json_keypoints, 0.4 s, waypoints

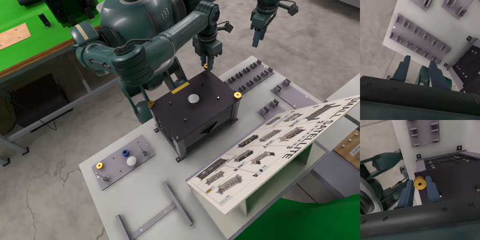R 271 127 211, 0 0 -100, 100 3 0, 26. L 320 352 237, 0 0 -100, 30 -96 0, 42. Base. Camera 731 -255 763, -49 23 -84, 57 81 -11
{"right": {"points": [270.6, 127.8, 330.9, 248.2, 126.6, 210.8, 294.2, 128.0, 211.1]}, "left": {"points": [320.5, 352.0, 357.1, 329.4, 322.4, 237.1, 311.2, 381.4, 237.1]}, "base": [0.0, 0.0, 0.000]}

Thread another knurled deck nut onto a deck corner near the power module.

{"right": {"points": [271.4, 127.4, 327.5, 261.1, 126.9, 207.6, 281.1, 127.8, 207.5]}, "left": {"points": [320.5, 352.1, 357.2, 329.4, 322.4, 237.2, 311.2, 381.4, 237.2]}}
